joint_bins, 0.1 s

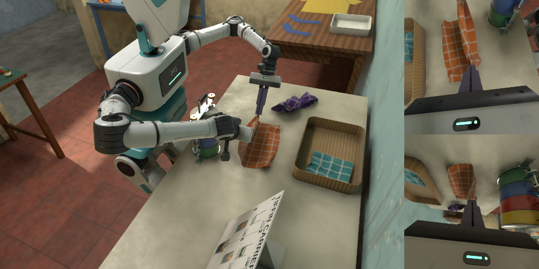R joints 123 49 -128 107 -32 44 117, 450 -83 153, 2 71 -71, -100 3 0, 2. L joints 95 57 -97 103 115 -67 -52, 456 164 83, -1 -50 -87, -100 3 0, 2. Torso joints 286. Base. Camera 661 -837 855, -33 67 -66, 92 39 -6

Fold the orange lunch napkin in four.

126 127 128 126 128 127 127 1 127 126 127 126 126 128 128 0 128 128 128 128
